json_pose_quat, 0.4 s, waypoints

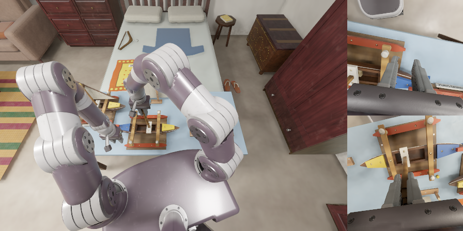R 424 10 263, 0 0 -100, 31 95 0, 14. L 359 191 158, 0 0 -100, 30 95 0, 30. Base. Head -18 60. Camera 6 -20 907, 47 -16 -87, -31 -95 0
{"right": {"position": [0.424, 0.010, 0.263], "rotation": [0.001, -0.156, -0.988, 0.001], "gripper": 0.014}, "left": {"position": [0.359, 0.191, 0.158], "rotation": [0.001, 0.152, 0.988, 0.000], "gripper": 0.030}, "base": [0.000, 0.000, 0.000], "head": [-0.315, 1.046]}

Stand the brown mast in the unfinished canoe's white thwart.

{"right": {"position": [0.424, 0.011, 0.239], "gripper": 0.000}, "left": {"position": [0.360, 0.191, 0.158], "rotation": [0.001, 0.152, 0.988, -0.001]}}
